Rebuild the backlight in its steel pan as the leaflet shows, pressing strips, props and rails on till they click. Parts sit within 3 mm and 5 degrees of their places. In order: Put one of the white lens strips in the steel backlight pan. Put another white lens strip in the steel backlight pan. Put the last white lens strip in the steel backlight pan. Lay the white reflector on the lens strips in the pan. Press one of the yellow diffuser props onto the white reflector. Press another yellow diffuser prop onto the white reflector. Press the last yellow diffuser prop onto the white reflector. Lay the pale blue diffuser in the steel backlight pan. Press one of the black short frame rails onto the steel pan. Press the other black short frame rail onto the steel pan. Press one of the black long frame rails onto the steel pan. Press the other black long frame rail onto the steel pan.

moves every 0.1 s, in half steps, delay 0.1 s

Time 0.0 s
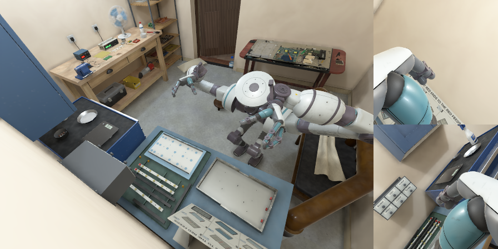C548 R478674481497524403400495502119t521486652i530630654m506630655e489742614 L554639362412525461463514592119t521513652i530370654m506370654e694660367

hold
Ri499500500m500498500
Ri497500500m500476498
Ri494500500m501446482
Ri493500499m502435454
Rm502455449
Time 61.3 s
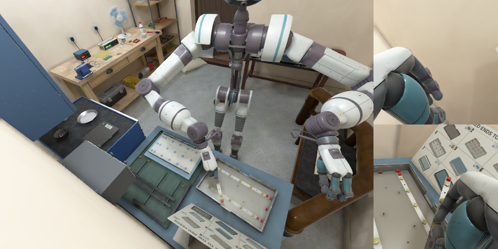C548 R518715355519598499517496402000t524546633i527574636m509555582e424652466 L611663306499584446504554584015t522459653i530425655m506424655e710640421

R550522476500458500500
R550526476500458500500
R549528473500458500500
R548530471500458500500
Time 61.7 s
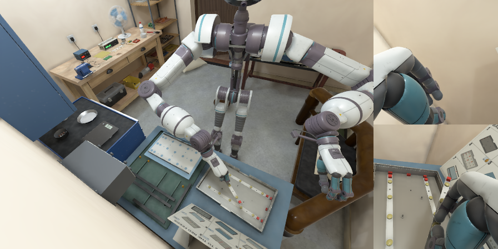C548 R528720351517598505545496411000t524546633i527574636m509555582e430650455 L611663306499584446504554584015t522459653i530425655m506424655e710640421

R549532466500460500500
R549536466498460499500
R548538464498458499500
R543542464497460501500
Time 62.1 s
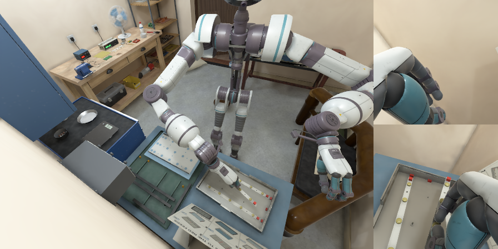C548 R537727344515598509568496427000t524546633i527574636m509555582e441651444 L611663306499584446504554584015t522459653i530425655m506424655e710640421

R535550471499468502500e567526460
R525560481499480502500e556528474
R512542490500490500500e531520487
hold
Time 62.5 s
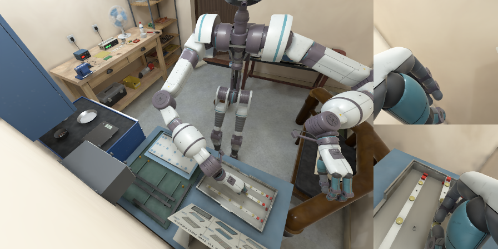C548 R543737340513598512579496439000t524546633i527574636m509555582e452657438 L611664306499584446503554584015t522459653i530425655m506424655e710640421

hold
Rt500502499
Ri500498499m500500501
R500510500502500496500m500500502
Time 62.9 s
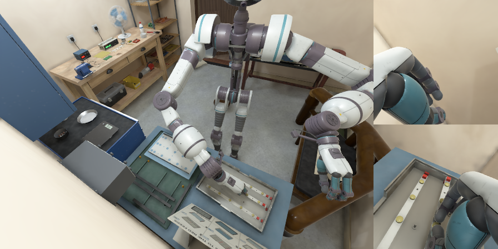C548 R543737340513598511580496440000t524546633i527574636m509555582e452657438 L611663307499584446504554584015t522459653i530425655m506424655e710640421

R497526496508500488500m500500503
R497536496513502484500
R497532496510502489500 L498500499
R499520497
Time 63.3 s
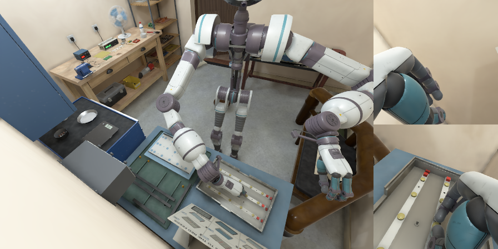C548 R543743340521596517579494439000t524546633i527574636m509555585e456663439 L611663306499584446504554584015t522459653i530425655m506424655e710640421

R500514500500500500500
R501516503
R502518501
R500520500
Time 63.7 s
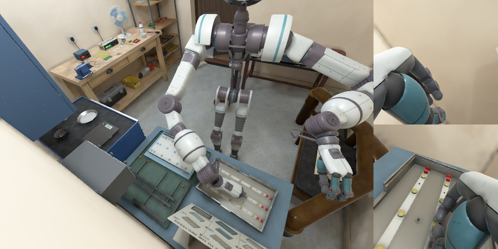C548 R543745340521596517579494439000t524546633i527574636m509555585e458664439 L611663307499584446503554584015t522459653i530425655m506424655e710640421

R500526500t500501500
R499528502
Ri501497499
R499520502t500502500
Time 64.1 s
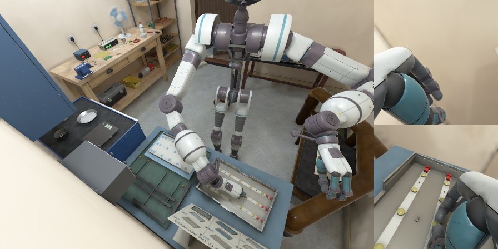C548 R543746340521596517579493439000t525546631i527574635m509555585e459665439 L611663307499584446504554584015t522459653i530425655m506424655e710640421

R499512502i501496499m500500499
R499502502m500500498
R500494500m500500497e494490499
R500490500t500503500
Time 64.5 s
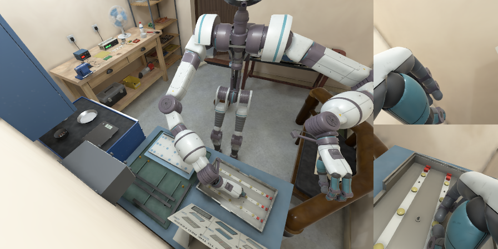C548 R543746339521596518579494439000t525546632i527574635m509555583e458664439 L611664306499584446504554584015t522459653i530425655m506424655e710640421

R500490500
hold
Rm500501499
Ri500499500
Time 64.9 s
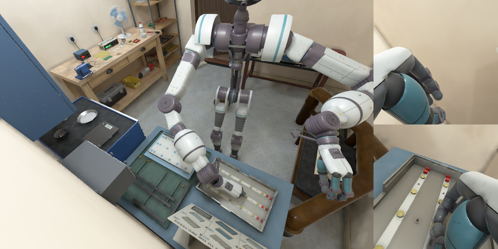C548 R543744340521596517579494439000t525549631i528571634m509555581e457663439 L611663307499584446504554584015t522459653i530425655m506424655e710640421

Rt499500502i499499502m500499512
Rt499494502i499503502m500500509
R499502502t499490502i499507501m500501508
R501504503t500492500i499507500m500500503 L494502504
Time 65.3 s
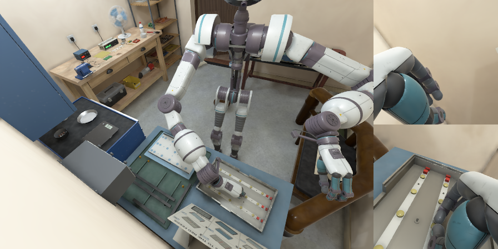C548 R543744339521596517579494439000t524544633i527573636m509555591e457663439 L611663306499584446504554584015t522459653i530425655m506424655e710640421

R501506503 L460510518497504505500
R502502501i500501500 L421518536496508512500
R500486500 L398526547496512512500
R496464500500498500500 L393524547496512512500e454574488
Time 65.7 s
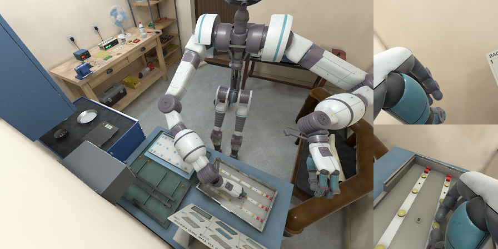C548 R543744340521596517579494439005t524540633i526577635m509554593e457663439 L598666312492583444504556583015t522459653i530425655m506424655e705649420

R479440501495496504500 L392524548497512510500e449572485
R458424503491492509500t500498500i500501500 L394528549500512509500e446572488
R438412502486490513500i500502500 L394528549501512507500e441572488
R424410504486488515500 L395528548501512507500e437568488
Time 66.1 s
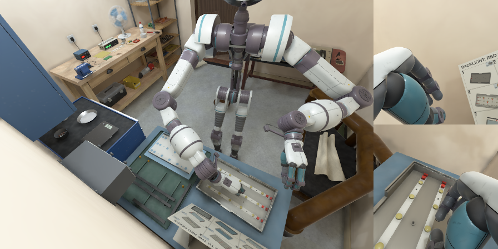C548 R535730340515598512582495443007t524539633i526578635m509554593e448654440 L577671322482581445507557582015t522459653i530425655m506424655e694664418

R419416506486486515500 L394532549502512505500e434568489
R417418505485484517500 L395532548501512503500e431564490
R416416502483486516500 L397530549502512501500e428558488
R415418504483486516500 L397532549504512500500e426554487
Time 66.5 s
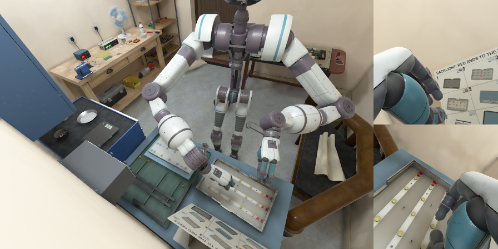C548 R518713340503600501587498451008t524538633i526579636m509554593e435642445 L556677332476581447513557581015t522459653i530425655m506424655e680677415

R412422505481484515500 L396534550507512499500e421552487
R411420507481484515500 L397532549507512499500e420548486
R410422506479484514500 L397532549506512496500e417544487
R409428507479486514500 L397536549507512495500e414542488
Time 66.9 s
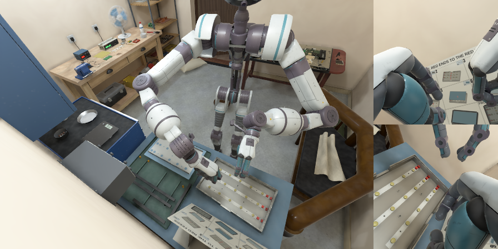C548 R500698341493599487592502461008t524538633i526579636m509554593e424633453 L536684342473584453520553583015t522459653i530425655m506424655e664687413

R408426505478484516500 L397532549509512496500e411536486
R405428506478484516500 L397534549510510494500e410532488
R404434507478484513500 L399536549511510492500e405528488
R401434506476484512500 L396536550513510491500e402524490
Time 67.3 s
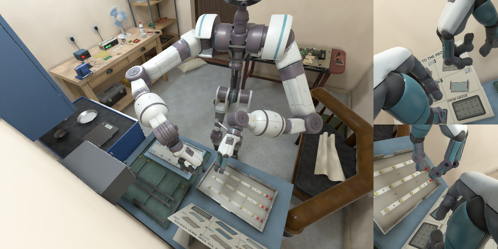C548 R481683342485594470595506470008t524538633i526579636m509554593e415625464 L515691352474588460528546584015t522459653i530425655m506424655e646693410

R400438507474484511500 L397536549513510491500e402520490
R398440506474484511500 L397536549514510489500e398518493
R398446506474484511500 L400536548514510489500e397514495
R408452505477484511500 L397538549515510488500e396510497
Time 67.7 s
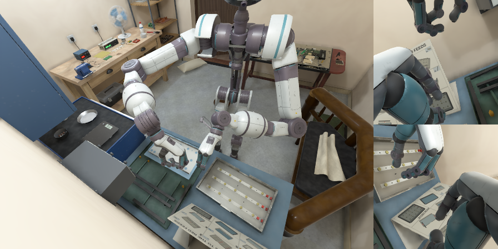C548 R461670343482586452598509480008t524538633i526579636m509554593e408622476 L495699362478593471537535586015t522459653i530425655m506424655e625697409

R440468503485490508500 L398536547515510488500e394504498
L397540549518510487500e392500501
L398540547519508485500e390496505
L399538545519508485500e386492507
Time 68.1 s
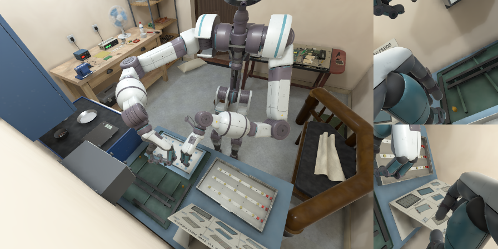C548 R453666343482581445598511484008t524538633i526579635m509554593e406621481 L474707372486598483545521587015t522459653i530425655m506424655e603697409

L399538545520508483500e386488512
L398544547522508484500e386484516
L396540546522508482500e384476517
L400542546522506482500e392462506
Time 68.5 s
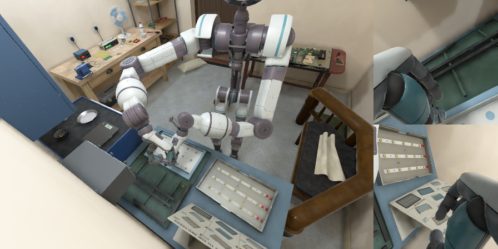C548 R453666343481581445598511484008t524538633i526579635m509554593e406621481 L454716382498600498551503586015t522459653i530425655m506424655e580694412

L418550537518506487500e418452485
L444550523513504491500e449450472
L473534509e478468477
hold
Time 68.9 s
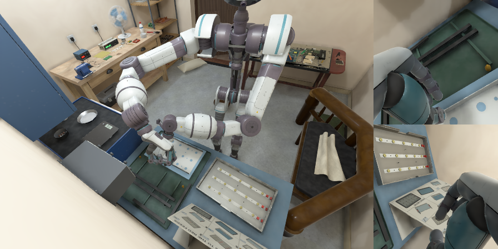C548 R453666343481582445598511484008t524538633i526579635m509554593e406621481 L442725388507599508553489584015t522459653i530425655m506424655e567685409

L502502501501500503500
hold
hold
hold
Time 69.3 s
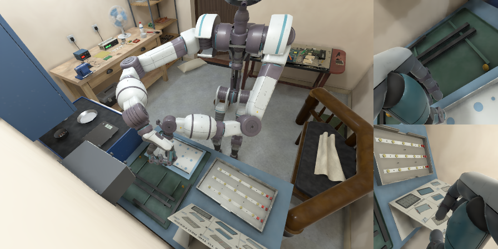C548 R453666343481582445598511484008t524538633i526579635m509554593e406621481 L442725388506599509553490584015t522459653i530425655m506424655e567685409

hold
R498502499 L499500497
hold
hold
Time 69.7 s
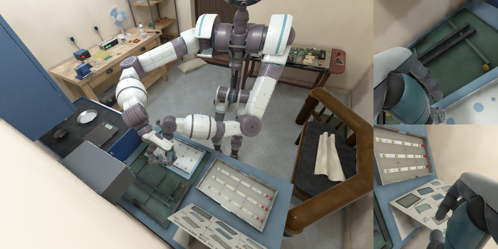C548 R453666343481582445598511484008t524538633i526579635m509554593e406621481 L442725388506599509553490584015t522459653i530425655m506424655e567685409

hold
L503518499e506492488
L504534497e511486479
L507540495e510492485
L505532496e506500496
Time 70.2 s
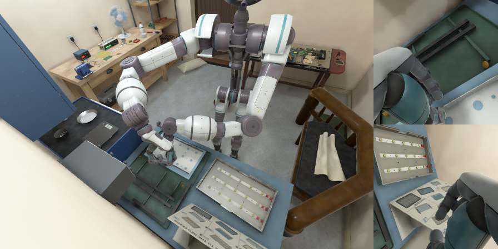C548 R453667343481582445598511484008t524538633i526579635m509554593e406621481 L443730387506599508553490584015t522459653i530425655m506424655e569683406

L503526499e504500497
L499522502e502494492
hold
L500506500
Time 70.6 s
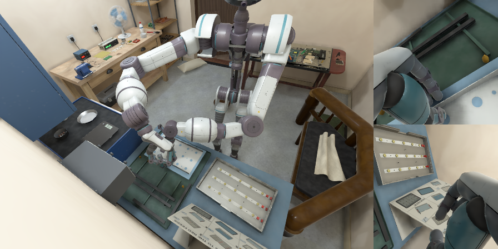C548 R453667343481582445598511484008t524538633i526579635m509554593e406621481 L443735387506599509553490584015t522459653i530425655m506424655e569683405

hold
Lt500496500i500504500m500504500
Lt500495500i500505500m500506500
Lt500495500i500506500m500506500
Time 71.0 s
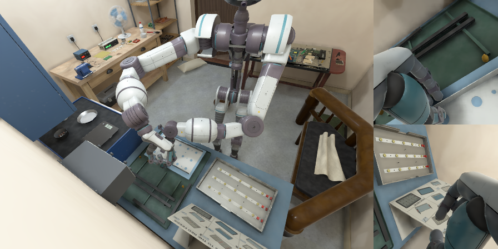C548 R453666343481582445598511484008t524538633i526579635m509554593e406621481 L443735387506599509553490584008t522456653i530428655m506428655e570683405

Lt499495500i500506500m500506500
Lt499495500i500506500m500506500
Lt500495500i500505500
L500496500t501493498i500505498m500503498
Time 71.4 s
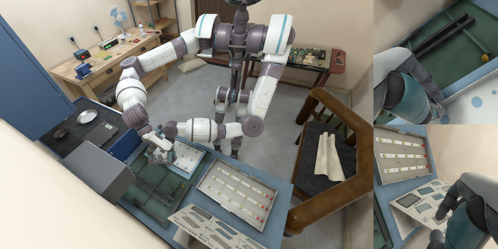C548 R453666343481582445598511484008t524538633i526579635m509554593e406621481 L443735387506599509553490584000t521453654i530433655m506434656e570683405

L500490500t502480492i499513494m500506496
L500480500t504467484i499521489m501511493
L500470500t505465482i499523488m501512493
L500472500t505465483i499523489m501513494
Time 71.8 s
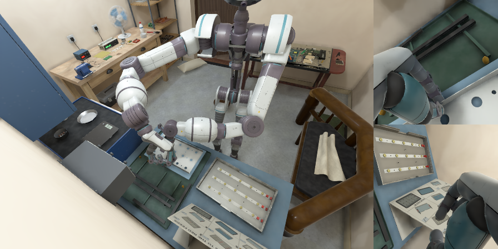C548 R453666343481582445598511484008t524538633i526579635m509554593e406621481 L443731387505599509553490584000t522450653i530435654m506434654e570682405

L500484500
hold
hold
hold
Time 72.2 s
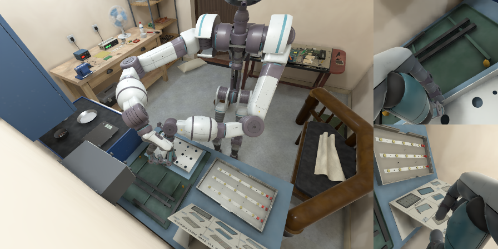C548 R453667343481582445598511484008t524538633i526579635m509554593e406621481 L443729387506599509553490584000t522450653i530435654m506435655e569682404

hold
hold
L500498500
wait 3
L521486499501514498500
L540474496500530500500
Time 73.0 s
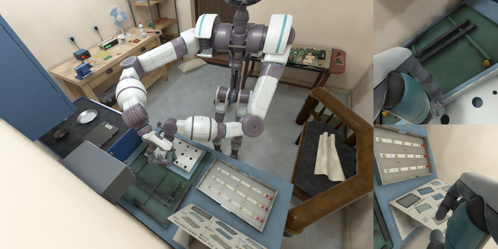C548 R453667343481582445598511484008t524538633i526579635m509554593e406621481 L444728388506599508556490582000t522450653i530435654m506435655e570682404

L556466491498540499500e574484452
L556470491500542500500e574482452
L556474492500542500500e572480456
L553480493503542499500
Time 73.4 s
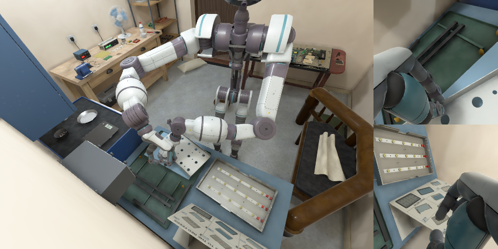C548 R453667343481582445598511484008t524538633i526579635m509554593e406621480 L455722386508600505576491564000t522450653i530435654m506435655e585679395

L554482491501542498500
L555484490501542498500
L556488492501542498500
L555486490503542499500
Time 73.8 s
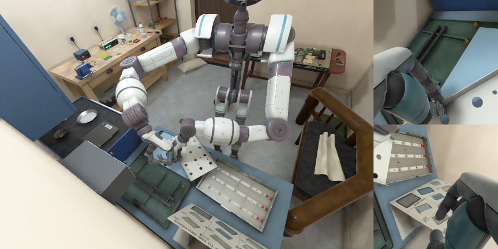C548 R453667343481582445598511484008t524538633i526579635m509554593e406621481 L465719384510600501591491540000t522450653i530435654m506435655e598675388

L555488490503542499500
L555490490503540499500
R500500500 L556490492503540499500
L554490491500542500500
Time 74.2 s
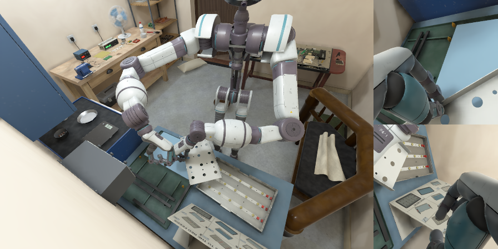C548 R453667343481582445598511484008t524538633i526579635m509554593e406621481 L476717382510600498599491513000t522450653i530435654m506435655e609670384

L555490490500542500500
L555492490501542498500
L555494490503540499500e542470483
L555496490503542499500
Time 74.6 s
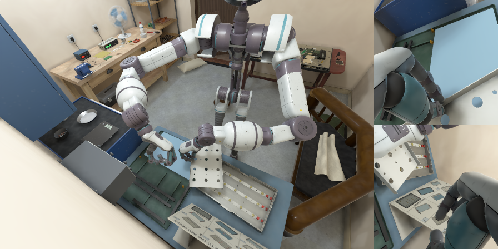C548 R453666343481582445598511484008t524538633i526579635m509554593e406621481 L486715380508600495598491484000t522450653i530435654m506435655e619665381

L555496490501542498500
L556496488501542498500
L553496489502540496500
L554498487502540496500
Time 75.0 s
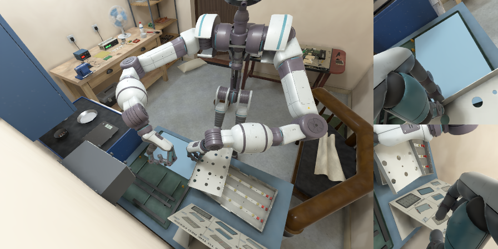C548 R453666343481582445598511484008t524538633i526579635m509554593e406621481 L497715378507599493590490457000t522450653i530435654m506435655e626661379

L553498489501542498500
L554500487503542499500
L554500487503542499500
L554500487501542498500
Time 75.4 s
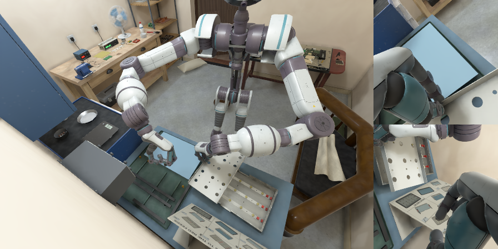C548 R453666343481582445598511484008t524538633i526579635m509554593e406621481 L507714376505600492574491434000t522450653i530435654m506435655e631659378

L554502487501542498500
L552502486501540498500
L552504486502540496500
L552504486499542497500
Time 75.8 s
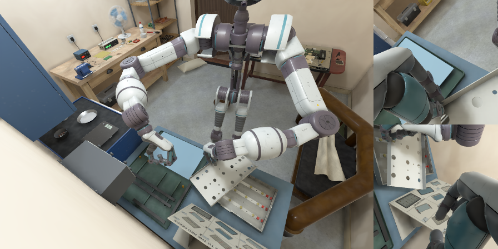C548 R453666343481582445598511484008t524538633i526579635m509554593e406621481 L517715373502600491553491416000t522450653i530435654m506435655e634657378

L552506486499542497500e508482493
L553506484501542498500e508482493
L553506484501542498500e508484493
L551508483501542498500
